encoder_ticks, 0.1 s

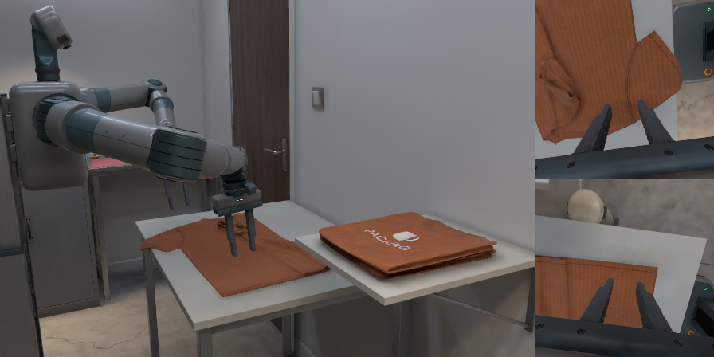R joints 80 66 -97 122 73 -76 -32, 504 -359 919, 10 0 -99, -99 0 -10, 44. L joints 98 36 -121 133 -110 68 11, 450 158 924, 10 0 -99, -99 -1 -10, 50. Torso joints 775. Base. Camera 61 -1531 1411, 40 89 -23, 91 -41 -1
2959,2800,947,3436,2876,1187,1689,44,3159,2456,677,3563,792,2819,2178,50,775,0,0,2048

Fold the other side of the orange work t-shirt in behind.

2957,2735,953,3311,2911,1196,1626,41,3159,2447,679,3466,854,2787,2077,50,776,0,0,2048
